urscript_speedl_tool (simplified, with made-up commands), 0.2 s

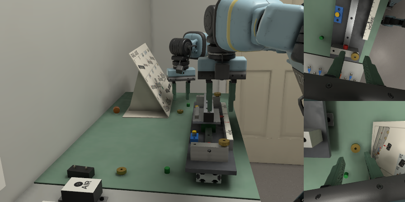R 111 337 1189, 0 100 0, -100 0 -8, 42. L 164 226 704, 1 100 0, 98 -1 -17, 40. Base. Camera 1268, -1 28 96, 100 3 0

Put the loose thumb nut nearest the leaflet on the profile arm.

right: speedl(in_tool([0.014, 0.020, 0.015, 0.00, 0.00, 0.00]), a=5)
right: rq_move(156)
left: speedl(in_tool([-0.256, 0.031, -0.043, 0.01, 0.00, 0.00]), a=5)
left: rq_move(163)
set_base([0.000, 0.000, 0.00])
